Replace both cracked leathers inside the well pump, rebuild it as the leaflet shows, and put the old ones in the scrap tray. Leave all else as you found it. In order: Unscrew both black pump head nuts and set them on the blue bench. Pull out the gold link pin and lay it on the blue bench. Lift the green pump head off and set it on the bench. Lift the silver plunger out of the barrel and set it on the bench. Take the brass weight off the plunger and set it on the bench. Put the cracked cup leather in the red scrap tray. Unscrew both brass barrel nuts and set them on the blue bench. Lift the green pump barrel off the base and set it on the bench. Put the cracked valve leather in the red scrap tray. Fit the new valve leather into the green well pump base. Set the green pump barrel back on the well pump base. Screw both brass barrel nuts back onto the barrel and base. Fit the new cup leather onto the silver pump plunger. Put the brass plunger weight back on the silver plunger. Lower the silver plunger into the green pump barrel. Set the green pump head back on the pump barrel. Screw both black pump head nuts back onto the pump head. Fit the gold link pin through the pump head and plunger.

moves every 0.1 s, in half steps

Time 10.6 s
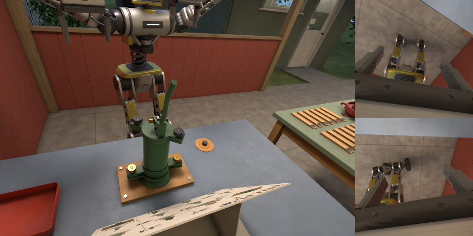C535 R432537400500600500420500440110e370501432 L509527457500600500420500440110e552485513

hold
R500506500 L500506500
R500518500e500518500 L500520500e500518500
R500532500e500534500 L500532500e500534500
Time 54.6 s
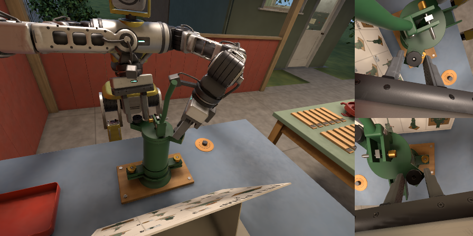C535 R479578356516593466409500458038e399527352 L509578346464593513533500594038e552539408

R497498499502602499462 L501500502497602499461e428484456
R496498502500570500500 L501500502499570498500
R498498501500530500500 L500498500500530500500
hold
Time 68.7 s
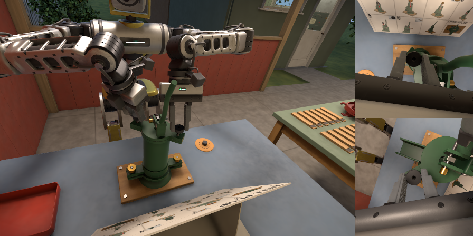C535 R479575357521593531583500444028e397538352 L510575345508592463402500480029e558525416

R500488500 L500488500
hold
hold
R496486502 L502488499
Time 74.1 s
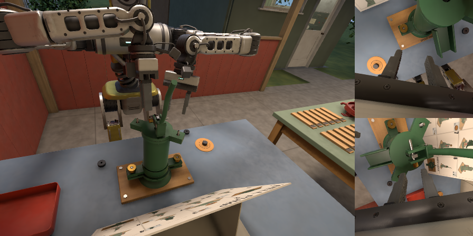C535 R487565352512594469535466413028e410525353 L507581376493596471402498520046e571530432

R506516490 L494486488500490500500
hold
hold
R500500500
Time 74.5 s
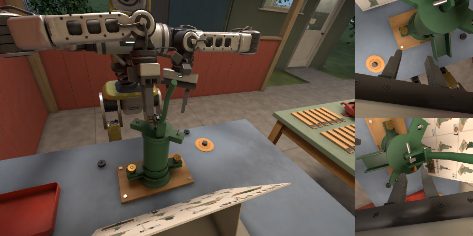C535 R487567351513594469535466413028e410526353 L506579375494596471401498515046e570529430

hold
hold
R502514495
R504526491498500501500
R503532489
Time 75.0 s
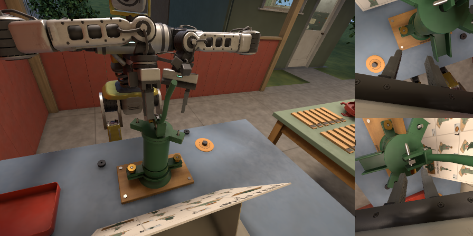C535 R488571350513594468535466413028e411527353 L506579375494596471401498515046e570529430

R504530491
R502518495
R501506497
hold
R500500500500500500472
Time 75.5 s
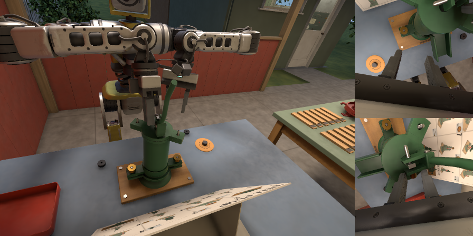C535 R488574348513594468535465413028e411529352 L506579375494595471401498515046e570529430

hold
hold
hold
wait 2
R488500495
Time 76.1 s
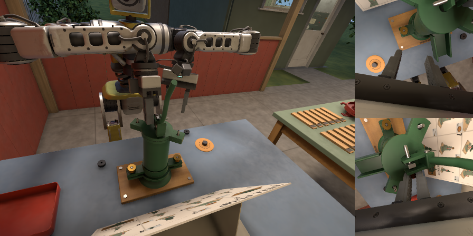C535 R488574348513594468535465413011e411529352 L506579375494596471401498515046e570529430

R472500489 L500498500
R455500482 L496490493500494500500
R443500477 L490476480502484499500
R436500476e432500503 L478456462502470499500
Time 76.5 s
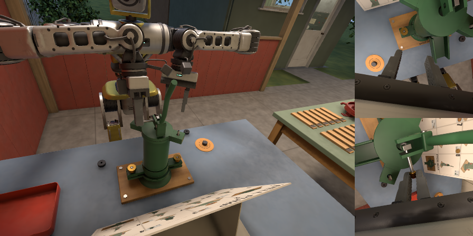C535 R480574345513594468535465413011e402531352 L505577373496596471401498510046e568527428

R431502479503502501500 L469440444502456499500
R420516489508510503500 L459438429504448498500
R411540498511518503500 L456448423504450498500
R416572502515524503500 L462470434502460499500
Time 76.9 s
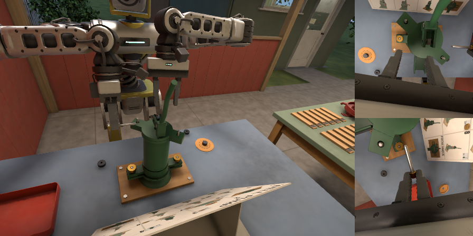C535 R463578342510595471529470409011e386533354 L497564359506596474403500476046e553519414

R428598505520530503500 L475492450502472499500
R446616505522532504500e462548513 L488514468500484500500e469498480
R458622506521530503500e476550510 L497526481
R464624505519528502500e480552510 L503518492
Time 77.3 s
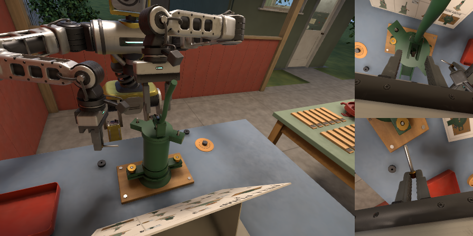C535 R451601343503599485509485402011e377544356 L494566351510597476407500462046e546518409

R466624504516526501500e483550511
R469622505516526501500e488548511
R471614506516524501500e496544509
R479594504512516501500
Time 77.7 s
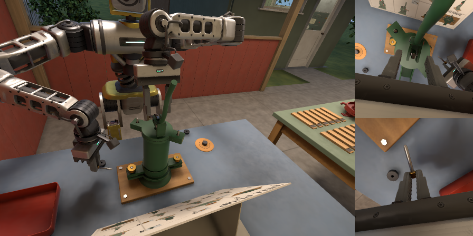C535 R444627344500600498490498401011e375554359 L494567351510596476407500462046e546518408

R489570501504508500500
R496544500
R500526500
R500512500
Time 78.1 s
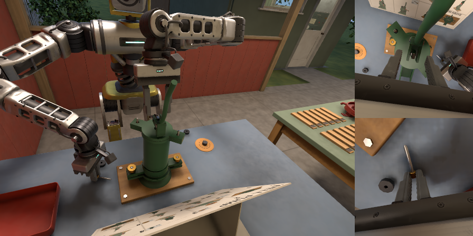C535 R442638344500600500486500401011e376559359 L494567351510596475407500463046e546518409

hold
hold
L499510498
L500522496
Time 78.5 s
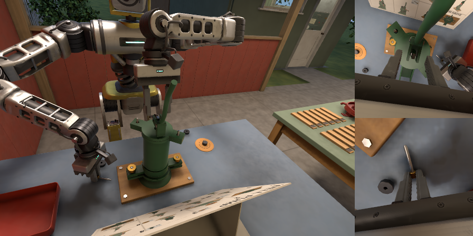C535 R442639345500600499486499401011e376559359 L494567351510596475407500462046e546519408

L503534492
L504540491
L504536491
L502526495
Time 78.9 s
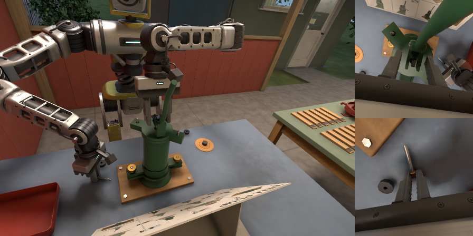C535 R442639344500600500486500401011e376559359 L495575349510596476407500463046e546523407

L501514497
hold
hold
L500500500500500500460
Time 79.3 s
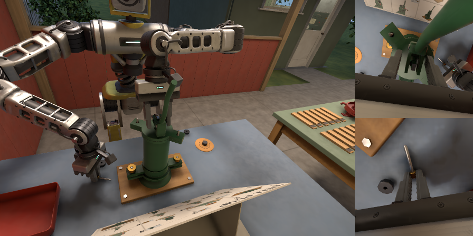C535 R442639344500600500486499401011e376559359 L495577349510596475407500463046e546524407

L500500500500500500460
L500500500500500500460
L500500500500500500490
L500500500500500500490
L500500500500500500490
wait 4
R500500500500500500514 L500486500
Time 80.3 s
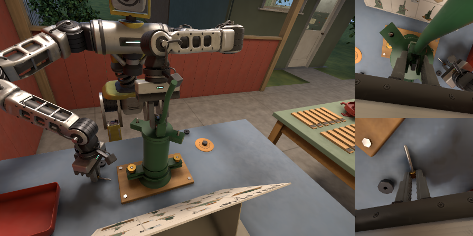C535 R442639344500600500486500401011e376559359 L495577349510596475407500463026e546524407

R500498500 L500468500
R500486500 L499436498
R501468502 L500410500e488452508
R508442503500498500500 L506404504
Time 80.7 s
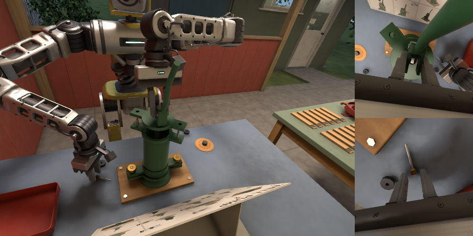C535 R442634345500600500486500401025e375558359 L495564349510597476407500463026e545519408

R517418503501492497505 L519418506
R531398504501486497500 L548450514
R543386505501482497500 L575478520
R551382508501480497500e533450481 L596500525
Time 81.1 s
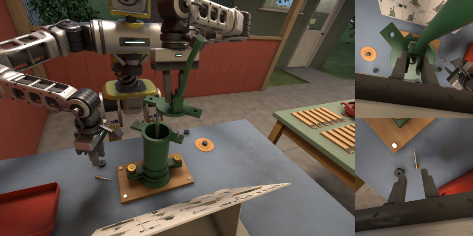C535 R450612345502600500497500400030e377550357 L507556352510597476407500463026e551515413

R551382508501480497500 L603510526
R544392507501482497500 L601524527e566522559
R537408506501484497500 L596534525e559526558
R527436504499488498500 L586550523e550532553
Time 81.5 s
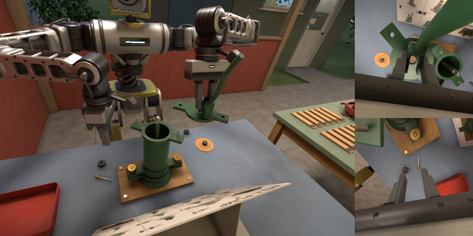C535 R459590347504600501510500401030e384540354 L529564357509596476407500463026e565521426

R520458503499490498500 L580562520e543538550
R514472502 L570574518e536540544
R514472502502494499500 L561578518e528538537
R520458503501492497500 L553584516e524542535
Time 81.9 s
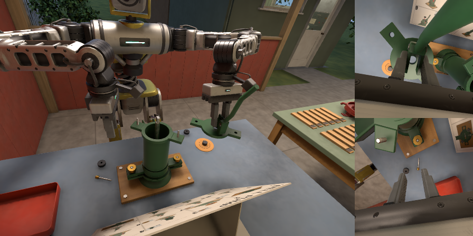C535 R462583347505600501515501401030e388537353 L543581361510597476407500463026e573530436

R531440504499488498500 L550586515e520542530
R549430509499484498500 L549588513e515540526
R565428509501482497500 L549590513e512536528
R575452511501482497500 L548590514e511534521
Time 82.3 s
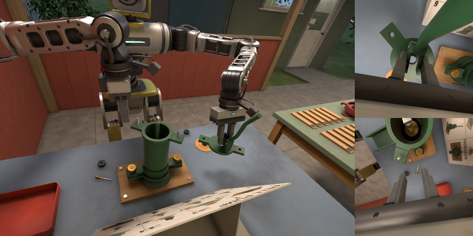C535 R474569348506600502527500404030e398530352 L554603363509597476407500463026e577539442

R582476512501484497500 L548586514e506532517
R582490512500486496500 L547584512
R573500510501488497500 L546586515
R555502506499492498500 L534572510
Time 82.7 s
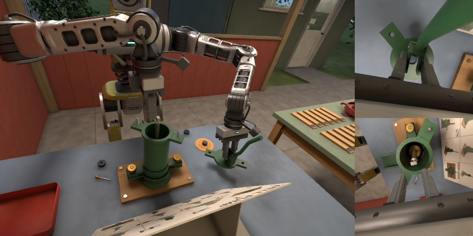C535 R491567351507600504536501407030e415529353 L564623366509597476407500463026e578547445

R534502505499496498500 L519556506
R513500504 L505534502
L498516501
L497502499
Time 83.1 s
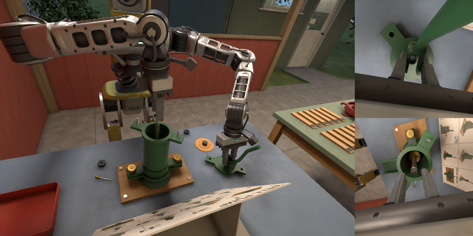C535 R494568351508600503537500407030e419529354 L566631366510597476407500463026e578551445

hold
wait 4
R497498499 L498490501
hold
R498498501
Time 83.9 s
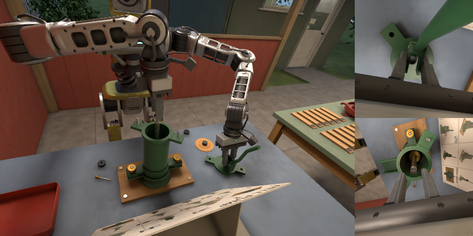C535 R493568351508600503537500407030e419529354 L566631366510597476407500463026e577551445

L499492498
hold
R499506503
R501518502
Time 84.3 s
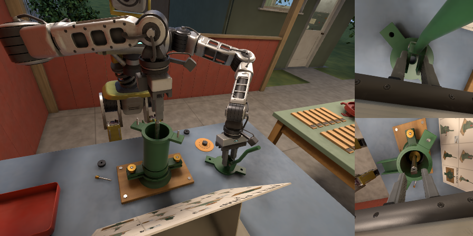C535 R494568351508600503537500407030e419529353 L566631366510597476407500463026e577551444

R501528502
R501532502
R501524502e499508498
R501512502e496496500
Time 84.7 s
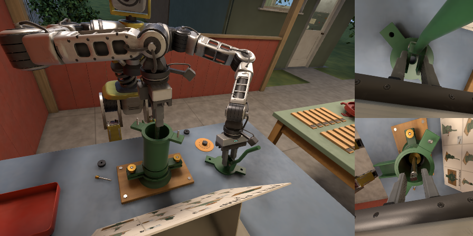C535 R494574351508600503537500407030e419532353 L566631366510597476407500463026e577551444

Re500498500
hold
R498498501500500500470
hold
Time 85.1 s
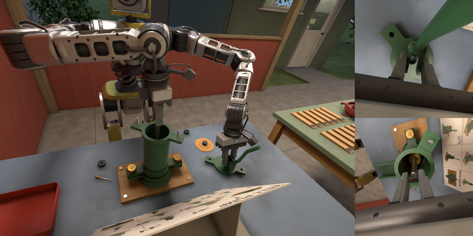C535 R494574351508600503537500407012e419532353 L566631366510597476407500463026e577551444

hold
hold
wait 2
R498486501 L500498500500500500514
R498468501 L499496503
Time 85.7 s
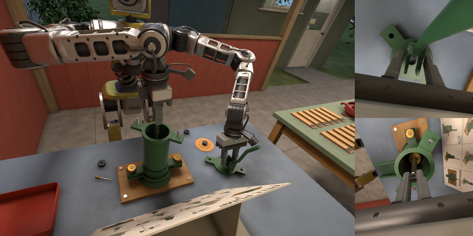C535 R494573351508600504537501407012e419532353 L566630365509596475407500463040e577551444

R500438500 L497488508
R501412502 L497476513
R501398502 L497452515
R501398502e515446517 L493434517
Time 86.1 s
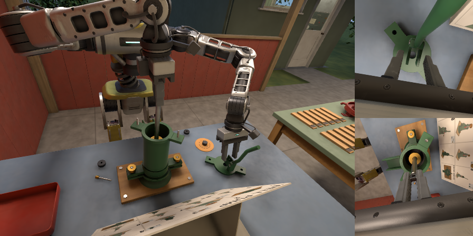C535 R494556351507600504537501407012e421524355 L565623368510597476407500463040e578549447

R500398500e512434523 L495442512
R498398501e508426529 L496460506
R494404505e501424533 L499482503
R488412515497500499500e492428533
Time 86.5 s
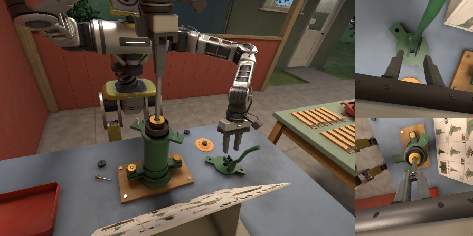C535 R493536352508600504537501407012e423510360 L564615369510597476407500463040e580545449

R468424534e471440526
R449442555e445450519 L496500502500502500518
R434466569e429468510 L488498506497506499500
R430488574e425484502 L474498515495512498500
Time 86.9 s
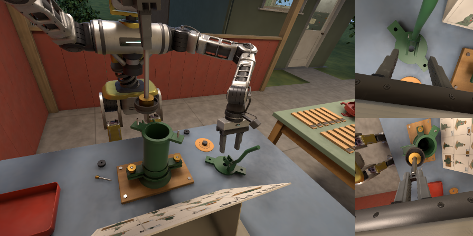C535 R482526364508600503537499407012e413499364 L563615370509596474406500466058e580545450

R432520573e426502495 L451500527493522499500
R439546565e430514491 L427500537490534498500e506494529
R448570556e442524487 L406498545487544497500
R457582547e452530486 L390498549486548498500
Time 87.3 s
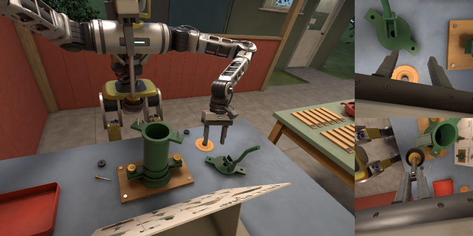C535 R470538377509600502537499407012e398502363 L546615378503594465400500492058e581544456

R463590541e461532486 L381500549487550500500
R465590538e467532488 L380500546486554503500
R468592534e476534488 L377498540485558505500
R474594529e485534488 L373500538484558508500
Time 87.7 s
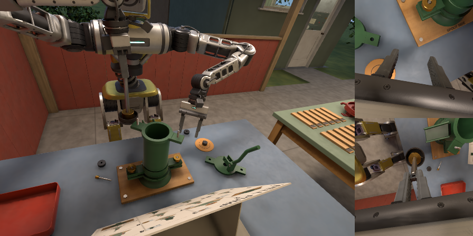C535 R463559385509600502537499407012e391509360 L520615387485589457405499532058e581547457

R486598521e499536485 L371500532484560508500
R496600513e511538481 L371502528484562508500
R502600508e520540481 L371508521485560510500
R505596506e524542481 L374514513488556511500
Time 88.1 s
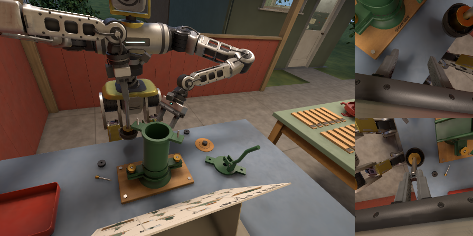C535 R462581388509600502537499407012e392517356 L492616393460582460428500570058e578552447

R505580502e521540485 L379520505489550510500
R503558501e515530490 L388524496491542509500
R501536502e511520495 L412528491495534507500
R499520503e505510497 L437526487496524506500
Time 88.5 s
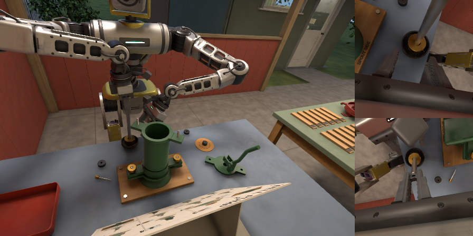C535 R463593388508600503537499407012e396525353 L472621392446578468450500586058e569559429

R500506500e502504499 L461524484498512505500
Re501496502 L478520487499504503500
L491512491
hold
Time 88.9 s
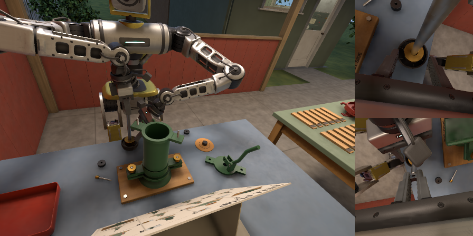C535 R463595388508600503537500407012e396525353 L466625389443577471455500589058e564562424

hold
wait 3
R500496500 L503502501
R502496499
hold
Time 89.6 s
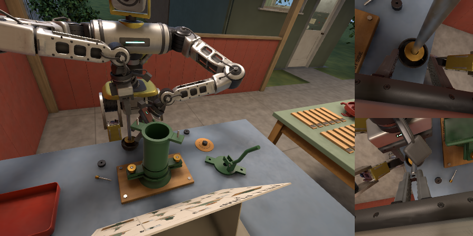C535 R463595388508600503537500407012e396525353 L467625389443577471455500589058e564562425

hold
hold
R499500503500500500514
hold
hold
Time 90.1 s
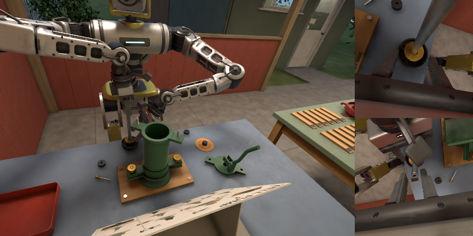C535 R463595388508600503537499407026e396525353 L467625389443577471455500589058e564562425

hold
R499494498
R499482498
R492460497
R483436493
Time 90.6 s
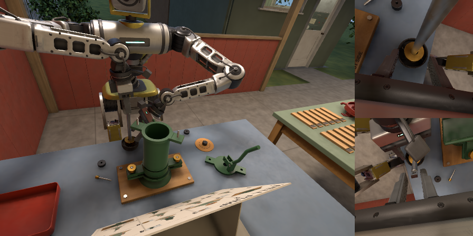C535 R463590388508600503537499407026e395523354 L467625389443577471455500589058e564562425

R469422489
R461420484
R461434484
R472456489
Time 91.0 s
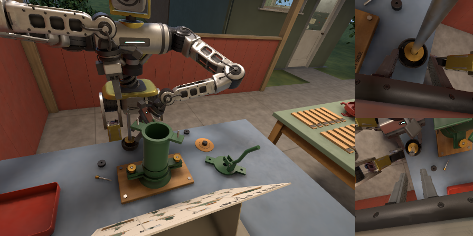C535 R455574385508600503537499407026e383518358 L466625390443576471455500589058e564562425

R486476494e479488511
hold
hold
R500500500
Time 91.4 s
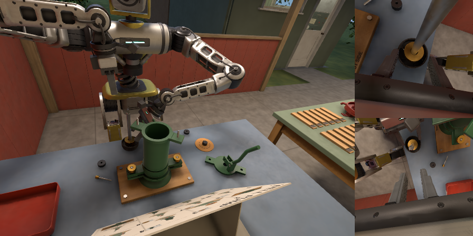C535 R453571384508600503537500407026e380516360 L467625389443577471455500589058e564562425

hold
L497502499
L491506496
L486514494
L482522491
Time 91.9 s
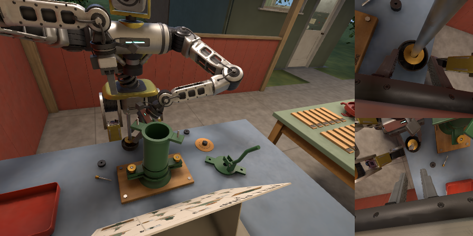C535 R453571384508600503537500407026e380516360 L464627389443577471455500589058e563563424

L481524489
L485518492
L489512497
hold
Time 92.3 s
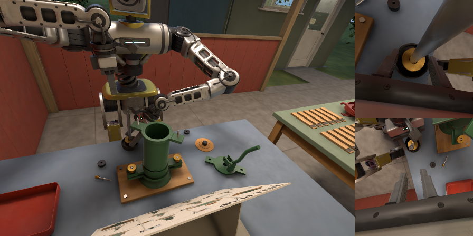C535 R453571384508600503537500407026e380516360 L461631387443577471455500589058e559567422

hold
L500500500500500500460
L500500500500500500460
L500500500500500500460
